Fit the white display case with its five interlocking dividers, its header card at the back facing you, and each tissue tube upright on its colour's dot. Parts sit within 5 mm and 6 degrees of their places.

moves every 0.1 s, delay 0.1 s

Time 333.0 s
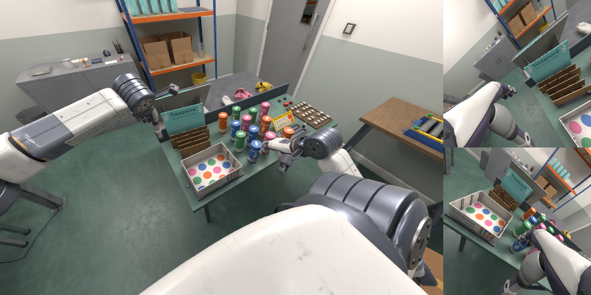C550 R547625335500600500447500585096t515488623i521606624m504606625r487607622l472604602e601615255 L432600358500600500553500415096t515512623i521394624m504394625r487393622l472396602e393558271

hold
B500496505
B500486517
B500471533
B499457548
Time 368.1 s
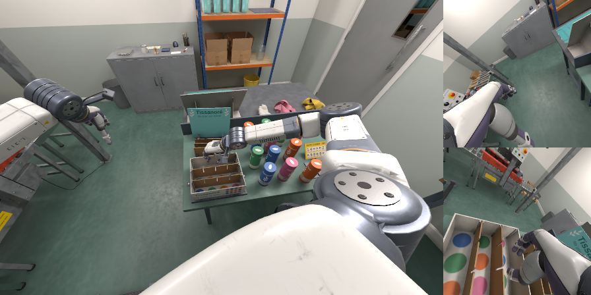C550 R485655360497600504410496544026t515525625i524565625m507566626r490541566l479540559e583575334 L388600351500600500553500415096t515512623i521394624m504394625r487393622l472396602e375558251

R496500529501521501500t500505500i500497500m500497500e490509503
R496501528502520501500t500502499i499498499m500498499e490509503
R496501529502521501500t501510497i499494499m499495498r500500498l500500499e488510503
R496501528502521501500t500501500i500499500m500499500r500499500l500499500e487511503
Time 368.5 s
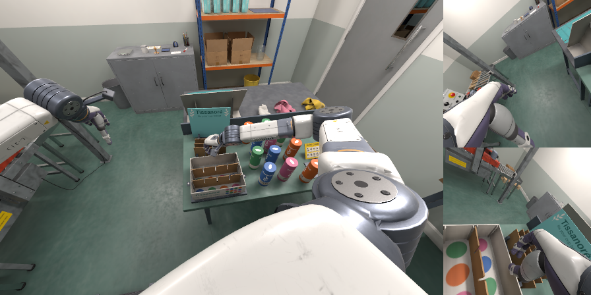C550 R484655372497600506426494567014t516532624i523561625m506562625r490541566l479540559e579579335 L388600351500600500553500415096t515512623i521394624m504394625r487393622l472396602e375558251

R496500528501521501500i500501501m500501501
R496500528501520502500l500500501
R495500529502520502500
R496501528502521501500
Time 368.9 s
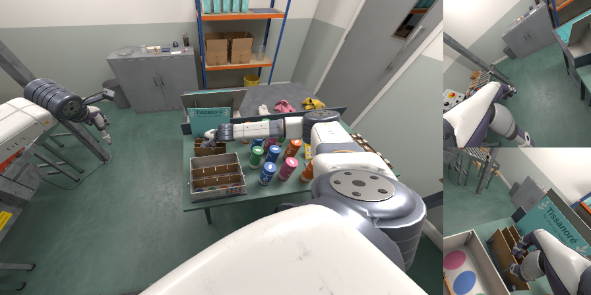C550 R482655384497600508448491585016t515531625i523562626m506562625r491540566l479539560e573583337 L388600351500600500553500415096t515512623i521394624m504394625r487393622l472396602e375558251

R496501528502521501500
R496501528501521501500
R495501529501521501500
R495500528502520501500e472506505
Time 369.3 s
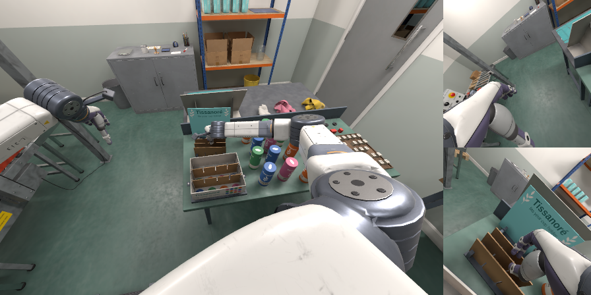C550 R481655395498599510476490596016t515531625i523562626m506563625r491540566l479539560e563588338 L388600351500600500553500415096t515512623i521394624m504394625r487393622l472396602e375558251

R496501527502519501500e472504505
R497503521501515500500
R498507514501510500500
R499506507
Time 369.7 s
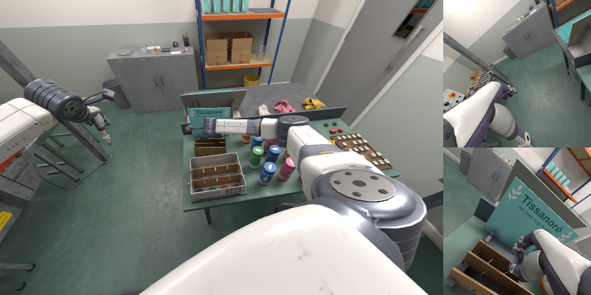C550 R479657404500599512497488599016t515531625i523562626m506563625r491540566l479539560e554590340 L388600351500600500553500415096t515512623i521394624m504394625r487393622l472396602e375558251

R500503503
R500500501500500500500
R500500500
hold
hold
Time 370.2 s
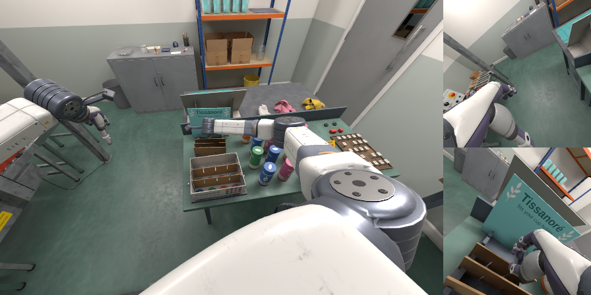C550 R479658405500599512498488599016t515531625i523562626m506563625r491540566l479539560e553590340 L388600351500600500553500415096t515512623i521394624m504394625r487393622l472396602e375558251

R500509499
R500518499500500501500
R500524499
R501521500
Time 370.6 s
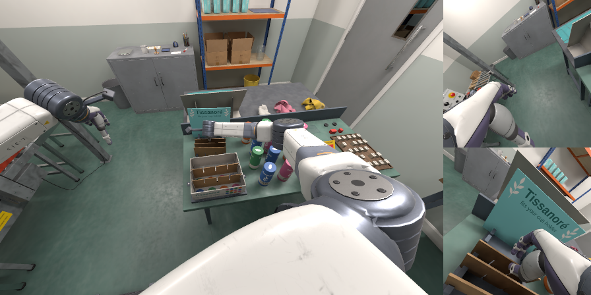C550 R479663404499599512498488599016t515531625i523562626m506563625r490540566l479539560e552593339 L388600351500600500553500415096t515512623i521394624m504394625r487393622l472396602e375558251

R501513500
R500506500
hold
Rt500506500i500494500m500495500
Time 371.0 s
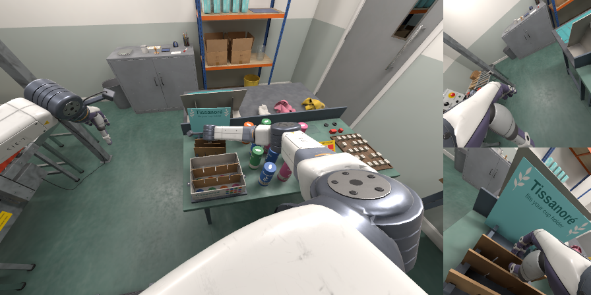C550 R479667404499599512498488599016t515531625i523562626m506563625r490540566l479539560e551594338 L388600351500600500553500415096t515512623i521394624m504394625r487393622l472396602e375558251

hold
Rt500506500i500493500m500494500
Rt500505500i500493500m500494500
Rt500505500m500494500
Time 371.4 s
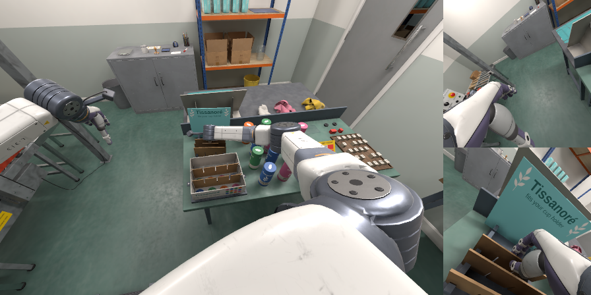C550 R479667404499599512498488599002t515538625i524555626m506556626r490540566l479539560e551594338 L388600351500600500553500415096t515512623i521394624m504394625r487393622l472396602e375558251

Rt500505500i500496499m500495500
Rt500505498i499496498m500499498l500500499
Rt501509496i499494497m500498497r500501498l500500497
Rt501511495i498493497m499496497r500500497l501500497
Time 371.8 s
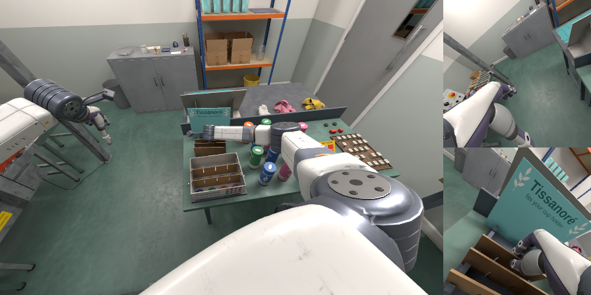C550 R479667404499599512498488599000t515539625i524553626m507554625r490540566l478539559e551594338 L388600351500600500553500415096t515512623i521394624m504394625r487393622l472396602e375558251

hold
Rr500500497l501501498
Rr500500497l501500498
hold
Rr500500497l500500498
hold
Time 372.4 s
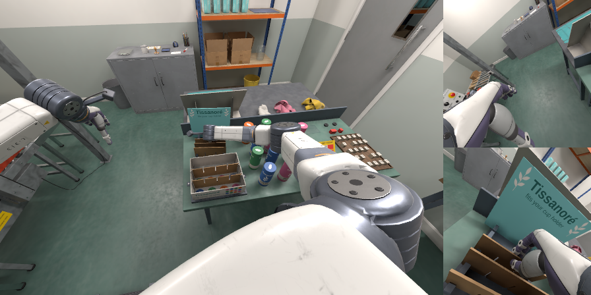C550 R479667404499599512498488599000t515539624i524552626m506553625r491540560l479540554e551594338 L388600351500600500553500415096t515512623i521394624m504394625r487393622l472396602e375558251

Rr499500497l500500498
R500493500
R500479500r500501498l500501498
R500463500e510483507
R501451498e513477509
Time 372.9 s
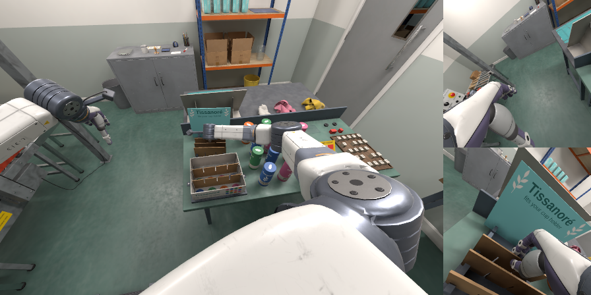C550 R479661404499599513498487599000t515539624i524552626m506553625r490540557l479540552e553591339 L388600351500600500553500415096t515512623i521394624m504394625r487393622l472396602e375558251

R503450493499498500500r499501499l500501499
R506458487499494500500
R508473483500489499500
R509487483500484499500r500502499
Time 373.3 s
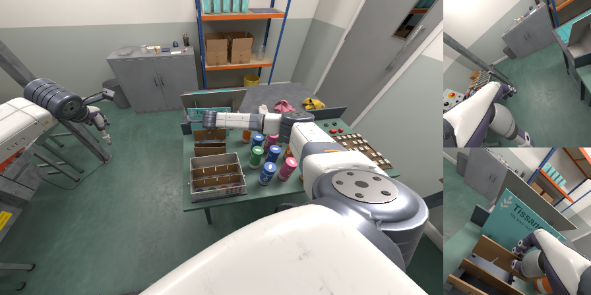C550 R481643401499599512493488599000t515539624i524552626m506553625r490541556l478541551e562584341 L388600351500600500553500415096t515512623i521394624m504394625r487393622l472396602e375558251

R509496482499481500500
R511499480499479500500
R511499478500479500500
R512499478500479501500
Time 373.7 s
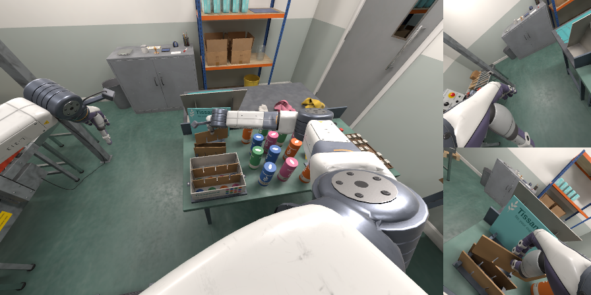C550 R484641393496599511467488594000t515539624i524552626m506553625r490543556l478542551e574580337 L388600351500600500553500415096t515512623i521394624m504394625r487393622l472396602e375558251

R512500477500479501500
R512500477499479500500
R511499477499479500500
R511498478500479500500e522483491
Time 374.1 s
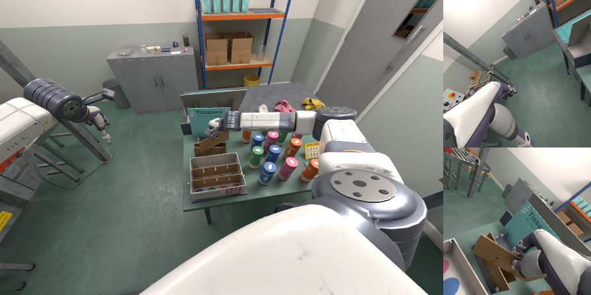C550 R489641384493599510442488580000t515539624i524552626m506553625r490543556l478542551e585576333 L388600351500600500553500415096t515512623i521394624m504394625r487393622l472396602e375558251

R512499478500479500500
R512499478500479500500
R511500477499479500500
R511499478499479500500
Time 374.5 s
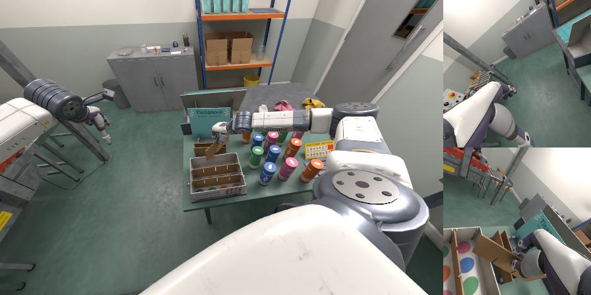C550 R493641375491599508421488560000t515539624i524552626m506553625r490543556l478542551e592570330 L388600351500600500553500415096t515512623i521394624m504394625r487393622l472396602e375559251

R511499478500479501500
R512499478500479500500
R511499478500479500500
R511499477500479500500
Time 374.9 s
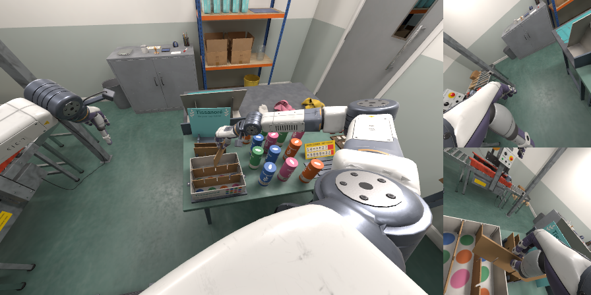C550 R498640366489599505407488535000t515539624i524552626m506553625r490543556l478542551e597566326 L388600351500600500553500415096t515512623i521394624m504394625r487393622l472396602e375558251

R511499477500479500500
R511500477499479500500
R511499478499478500500
R510500479499478500500
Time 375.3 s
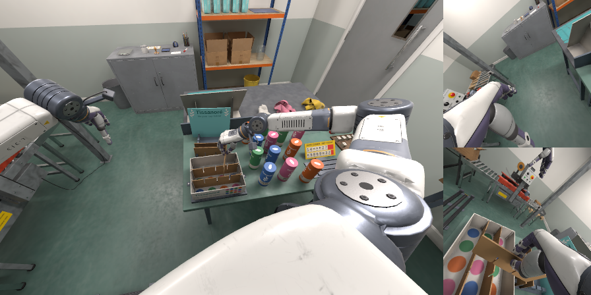C550 R502640357488599501401488508000t515539624i524552626m506553625r490543556l478542551e600565323 L388600351500600500553500415096t515512623i521394624m504394625r487393622l472396602e375558251

R508503483500482500500
R506508487500488500500
R505509492500494500500
R502506496
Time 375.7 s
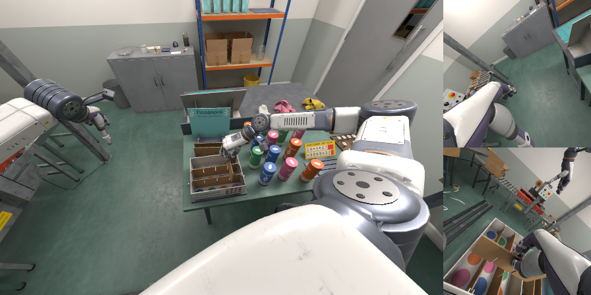C550 R505642350488599498402488486000t515539624i524552626m506553625r490543556l478542551e601565323 L388600351500600500553500415096t515512623i521394624m504394625r487393622l472396602e375558251

hold
hold
hold
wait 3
R501504500501502500500t501511497m500497499
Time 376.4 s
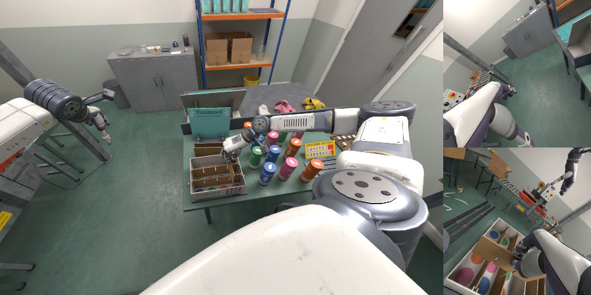C550 R506643349488599498402488485000t515539624i524552626m506553625r490543556l478542551e601565323 L388600351500600500553500415096t515512623i521394624m504394625r487393622l472396602e375558251

R501508499501504500500
R501511498501503500500
R500512499501502500500
R500512500
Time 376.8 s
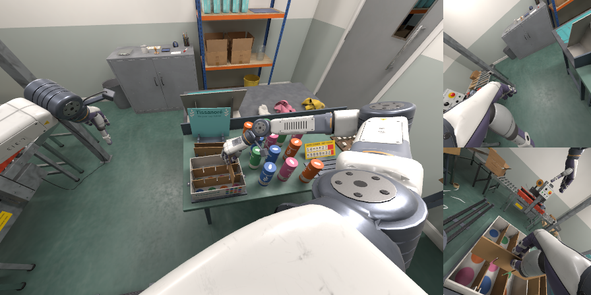C550 R506646349488599500401488489000t515539624i524552626m506554625r490543556l478542551e601566323 L388600351500600500553500415096t515512623i521394624m504394625r487393622l472396602e375558251

R500512500
R500507500
hold
hold
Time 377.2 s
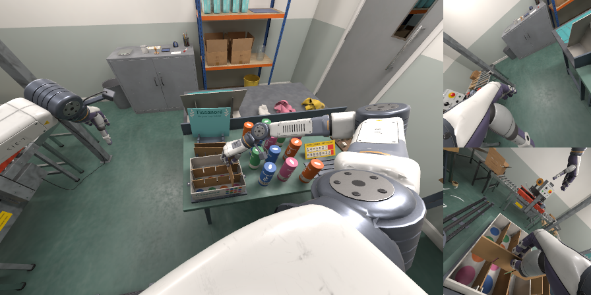C550 R506649349488599501401488489000t515539624i524552626m506554625r490543556l478542551e600567323 L388600351500600500553500415096t515512623i521394624m504394625r487393622l472396602e375559251

R500502500
hold
hold
hold
R500508500500502500500t503516494i498491497m500493497r500500501
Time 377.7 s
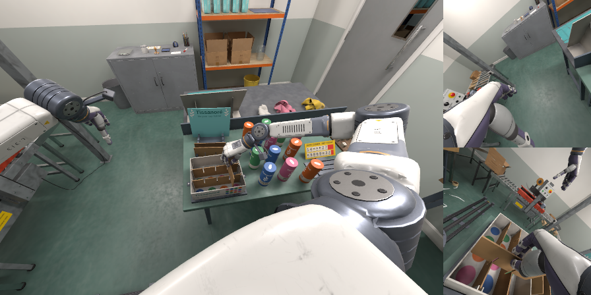C550 R506650349488599500401488489000t515539624i524552626m506554625r490543556l478542551e600567323 L388600351500600500553500415096t515512623i521394624m504394625r487393622l472396602e375558251

R500517500500503500500t504520492i497489496m500491496
R500524499500503500500m499491495
R500527500t503521491i497489495r500500499e493508505
R501529498
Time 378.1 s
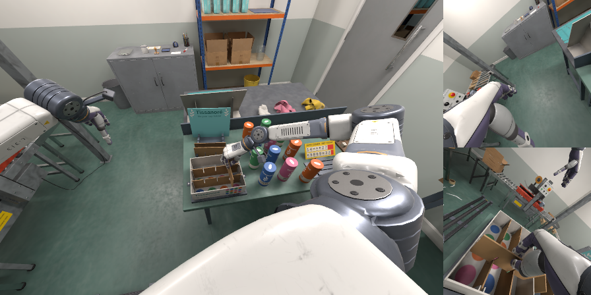C550 R506656349488599501401488493000t515540624i523552626m506553625r490543556l478542551e599570324 L388600351500600500553500415096t515512623i521394624m504394625r487393622l472396602e375559251

R501528500
R501529499
R501527499
R501519499
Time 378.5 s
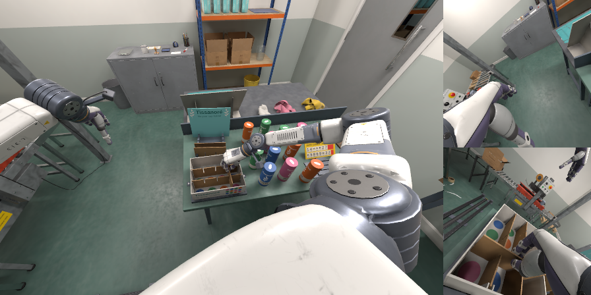C550 R506665349487599501401488493000t514540624i523552626m505554625r490543556l478542551e596575326 L388600351500600500553500415096t515512623i521394624m504394625r487393622l472396602e375558251

R501512500
hold
hold
hold
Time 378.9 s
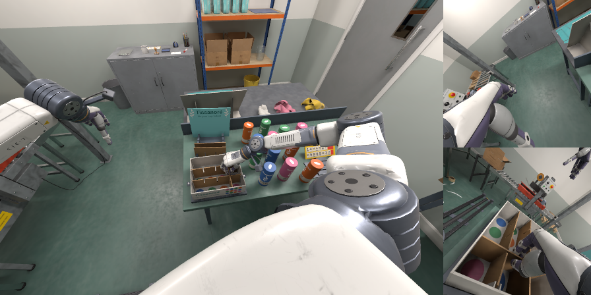C550 R506668349488599501401488492000t514540624i523552626m505554625r490543556l478542551e595576326 L388600352500600500553500415096t515512623i521394624m504394625r487393622l472396602e375559252

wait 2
R501503501t502510497i499494498m500495498
R501501501t500499500i500499500m500499500
R500498502t500498500i500502500m500502500
R500492503t500496500i500505500m500504500
R496481508500501500500t500493500i501509499m500508500r500499502l500499501
R493473512500503500500t501493500i500509500r500498506l500498505
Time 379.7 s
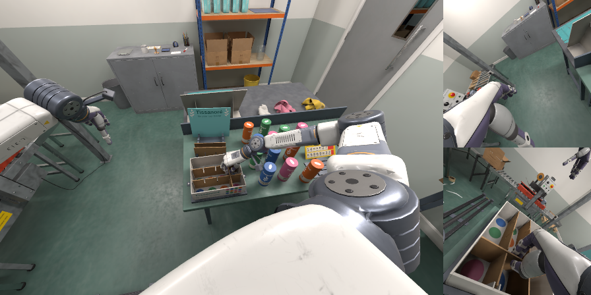C550 R506666349488599501401488493004t514537624i524555626m506557625r490543556l478541551e596574325 L388600351500600500553500415096t515512623i521394624m504394625r487393622l472396602e375558251

R492479513500510500500t501496500i500506500r500499505l500499504
R494490511500516500500m501501500r500499503l500499503
R493497512500519500500r500500502l501499504e496490506
R492498514500519500500i500499500r500500502l501499504e494493507
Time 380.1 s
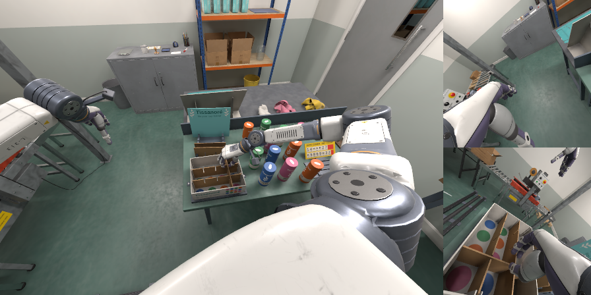C550 R503659354488599503401488508016t515531624i524563626m506563625r490541561l478540555e596570327 L388600351500600500553500415096t515512623i521394624m504394625r487393622l472396602e375558251

R489498516499519501500r500500502l501500504e495502504
R489499517499519501500r500500502l500500502
R489498519500520500500r500500502
R489498520500521500500r500500502
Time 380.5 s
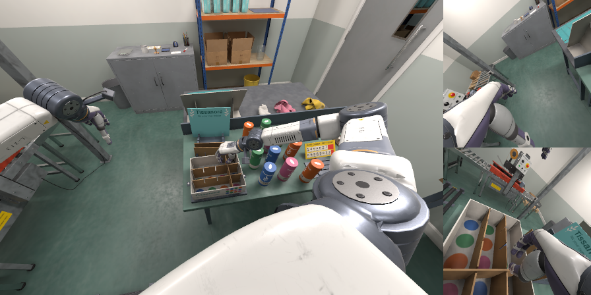C550 R499658361489599505406488533016t515531624i524562626m507563625r490541564l479539559e594572328 L388599351500600500553500415096t515512623i521394624m504394625r487393622l472396602e375558251

R489498521500521500500
R488499522500521500500
R488498521501521500500
R488498520501521500500
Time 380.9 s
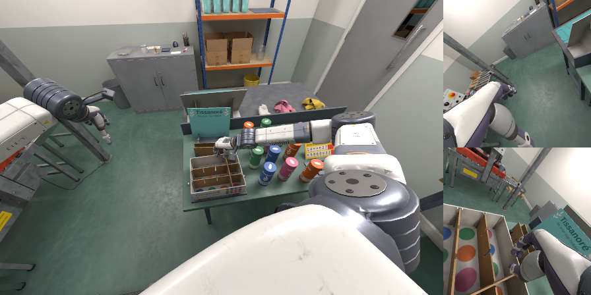C550 R494657369491599507419488558016t515531624i524562626m507563625r490541565l478539560e590580328 L388599351500600500553500415096t515512623i521394624m504394625r487393622l472396602e375558251

R488498520500520500500
R488499520500520500500
R488499520500520500500
R488498520500521500500
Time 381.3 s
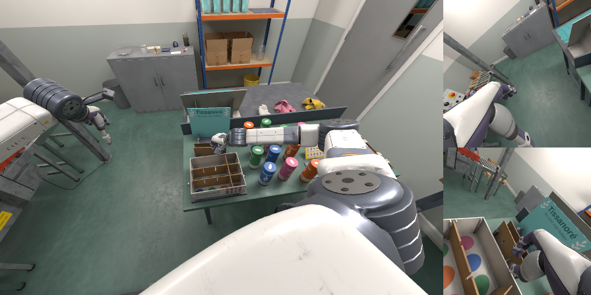C550 R490657377493599510439488578016t515531624i524562626m507563625r490541565l478539560e583587330 L388599351500600500553500415096t515512623i521394624m504394625r487393622l472396602e375558251

R488498520500521500500
R488499520501520500500
R488499520501520500500
R488498521500520500500e470510507
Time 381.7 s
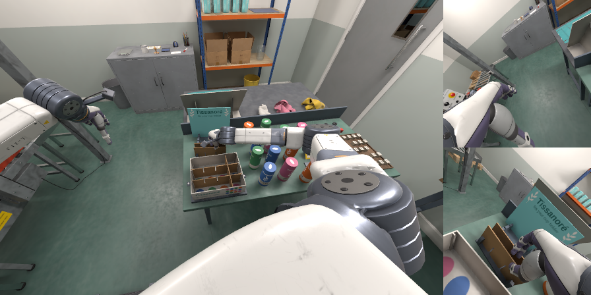C550 R485656386496599511463488592016t515531624i524562626m507563625r490541565l478539560e573593332 L388599351500600500553500415096t515512623i521394624m504394625r487393622l472396602e375558251

R488498520500520500500e468508508
R488498520500520500500
R490502516500516500500
R493504512500511500500
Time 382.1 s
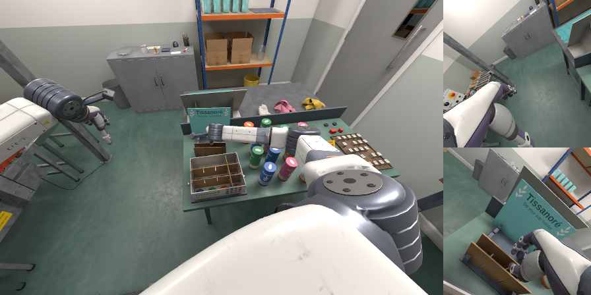C550 R481656394498599512490488599016t515531624i524562626m507563625r490541565l478539560e561596335 L388600351500600500553500415096t515512623i521394624m504394625r487393622l472396602e375558251

R497506506500506499500
R500504503
hold
hold
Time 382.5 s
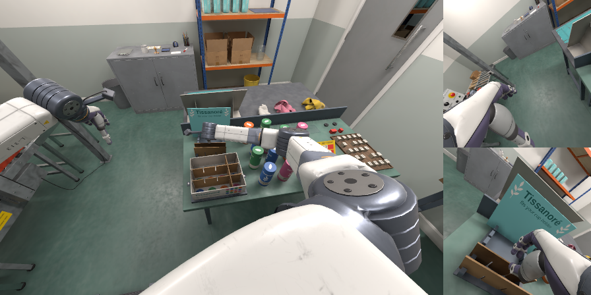C550 R480657396500599512497488599016t515531624i524562626m507563625r490541565l478539560e557598335 L388599351500600500553500415096t515512623i521394624m504394625r487393622l472396602e375558251

R500500500
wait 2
R500509499501500501500
R500518499
R500524498
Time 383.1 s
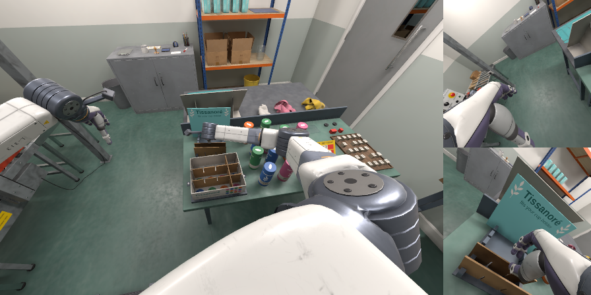C550 R480659396499599512497488599016t515531624i524562626m507563625r490541565l478539560e557599334 L388599351500600500553500415096t515512623i521394624m504394625r487393622l472396602e375558251

R500520500
R500513500
R500505500
hold
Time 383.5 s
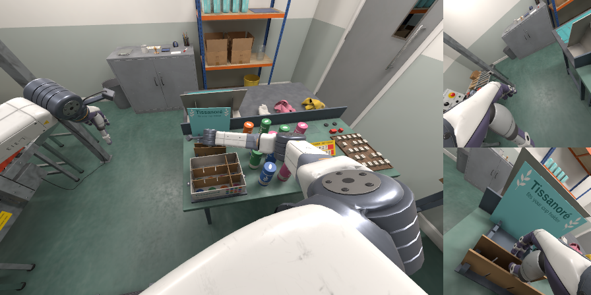C550 R480666396499599512497488599016t515531624i524562626m507563625r490541565l478539560e556601333 L388599351500600500553500415096t515512623i521394624m504394625r487393622l472396602e375558251

Rt500504500i500494500m500495500
R500500500
Rt500504500i500494500m500495500
Rt500504500i500494500m500495500
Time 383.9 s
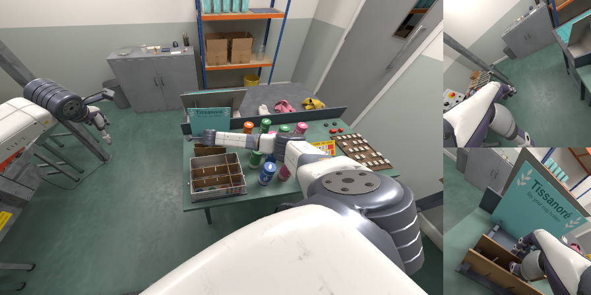C550 R480666396499599513497487599008t515535624i524557626m507558625r490541565l478539560e556602333 L388599351500600500553500415096t515512623i521394624m504394625r487393622l472396602e375558251

Rt500504500i500494500m500495500
Rt500504500m500495500
Rt500501500i499497499m500499500
Rt500505498i499496498m499498498l500500499
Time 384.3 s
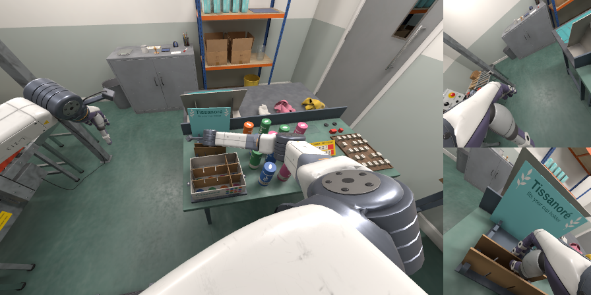C550 R480666396499599513497487599001t515537625i524552626m507553626r490541565l478539560e556602333 L388599351500600500553500415096t515512623i521394624m504394625r487393622l472396602e375558251

R500501500t501510496i498494497m499497497r500500497l501500497
hold
Rt501510497m500497499r500500497l501501497
Rt501509497r500500497l501501497
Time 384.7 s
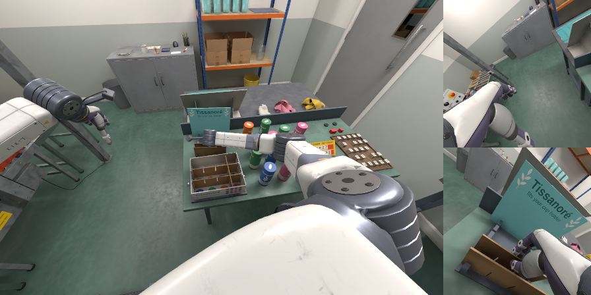C550 R480666396499599513497487599000t515538624i524552626m506553624r490541563l479539557e556602333 L388599351500600500553500415096t515512623i521394624m504394625r487393622l472396602e375558251

hold
Rr500500497l500500498
R500492500
R500479500r499501497l500500498
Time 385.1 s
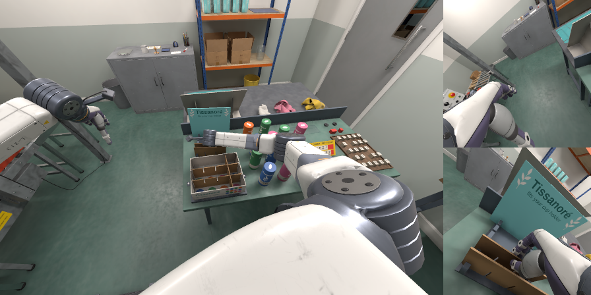C550 R480666396499599512497488599000t515538624i524552626m506553625r491541560l479540554e556601333 L388599351500600500553500415096t515512623i521394624m504394625r487393622l472396602e375558251

R500463500e508484508
R500451498e509479510
R501450493500498500500r500501498l500501499
R503459487500494500500
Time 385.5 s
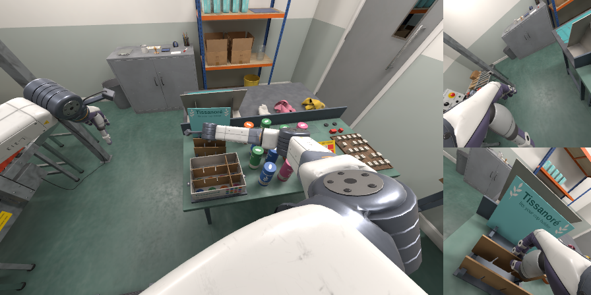C550 R480651395499599513497487599000t515538624i524552625m506553625r490541557l479540552e560595336 L388600351500600500553500415096t515512623i521394624m504394625r487393622l472396602e375558251

R504474483499489500500
R504486485499484500500m500496498r500501499l500501499
R504495486500481500500
R504499484500479500500
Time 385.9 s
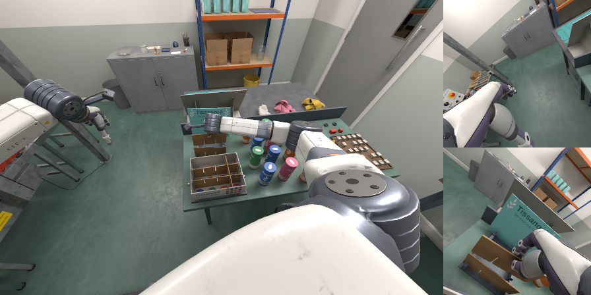C550 R481641389497599512481488597000t515538624i524552625m506553625r490542556l478541551e569591335 L388600351500600500553500415096t515512623i521394624m504394625r487393622l472396602e375559251

R504500481500479500500
R505499480500479500500
R505499480500479500500
R505499480499479500500
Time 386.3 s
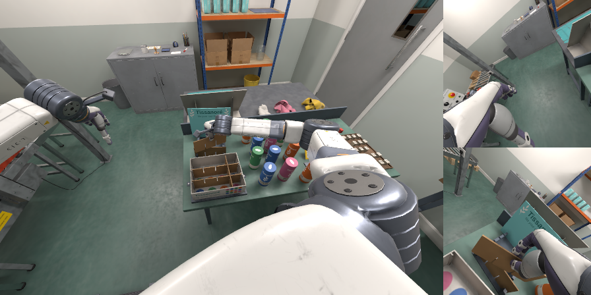C550 R482641382494599511454487588000t515538624i524552625m507553625r490543556l478542551e578587333 L388600351500600500553500415096t515512623i521394624m504394625r487393622l472396602e375559251

R505500480499479500500e520484496
R505500480499479500500
R505499481500479500500
R505498480500479501500
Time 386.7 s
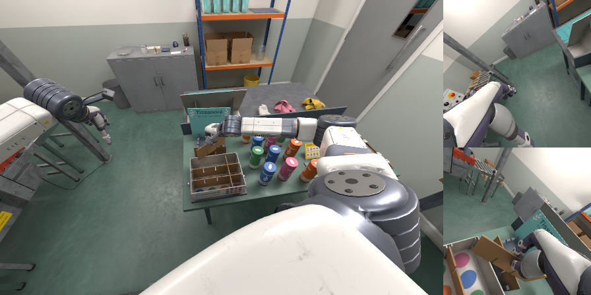C550 R484641374492599509430488571000t515538624i524552625m507553625r490543556l478542551e586580331 L388599351500600500553500415096t515512623i521394624m504394625r487393622l472396602e375558251

R505499480500479501500
R505499480500479500500
R504499480500479500500
R504499480499479500500
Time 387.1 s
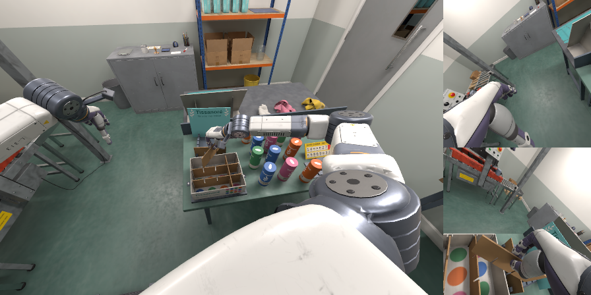C550 R486640366489599506413487547000t515538624i524552625m507553625r490543556l478542551e590576329 L388599351500600500553500415096t515512623i521394624m504394625r487393622l472396602e375558251

R505499481499480500500
R505500481500479500500
R505500480500479500500
R504499480500479500500
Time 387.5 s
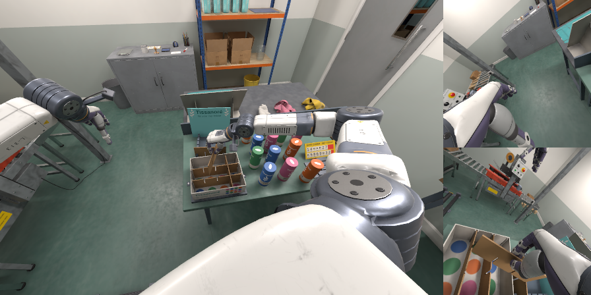C550 R488640358488599503403487521000t515538624i524552625m507553625r490543556l478542551e593573328 L388599351500600500553500415096t515512623i521394624m504394625r487393622l472396602e375558251

R504499481500479500500
R504499483500479500500
R503503485499482500500
R502508488499487500500
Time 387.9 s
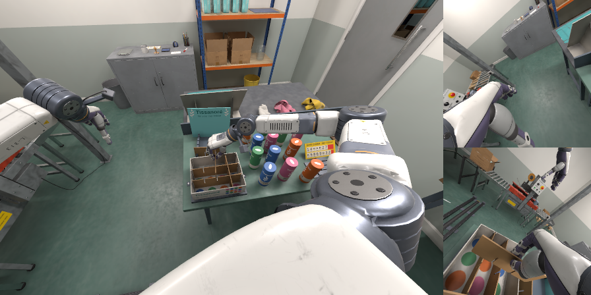C550 R489639350487599499401487493000t515538624i524552625m507553625r490543556l478542551e593573328 L388599351500600500553500415096t515512623i521394624m504394625r487393622l472396602e375558251

R502510491500493500500
R501506496
hold
R500501500
